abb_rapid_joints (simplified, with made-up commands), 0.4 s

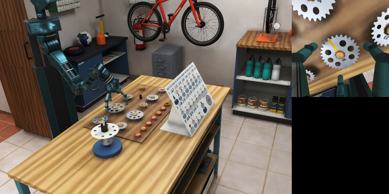R joints -24 37 97 22 -100 155, 522 243 63, 0 0 -100, -50 -87 0, 133, tips 0 -75 152, 65 37 152, -65 37 153. Torso joints 590. Base. Camera 1964 -275 849, -80 41 -45, 49 87 -7
MoveAbsJ [-24.1,37.3,97.5,22.4,-99.7,154.9], v10, fine, tool0;
g_MoveTo 132.6;
Set_thumb [0.0,-74.6,152.4];
Set_index [64.7,37.3,152.4];
Set_middle [-64.6,37.3,153.0];
Set_torso [589.7];
Set_base [0.0,0.0,0.0];

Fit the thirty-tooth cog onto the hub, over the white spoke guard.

MoveAbsJ [-23.2,36.2,93.6,28.2,-98.6,146.1], v80, fine, tool0;
g_MoveTo 132.7;
Set_thumb [0.0,-74.0,152.9];
Set_index [64.8,36.9,153.1];
Set_middle [-64.9,37.4,152.9];
Set_base [-0.3,0.0,0.0];
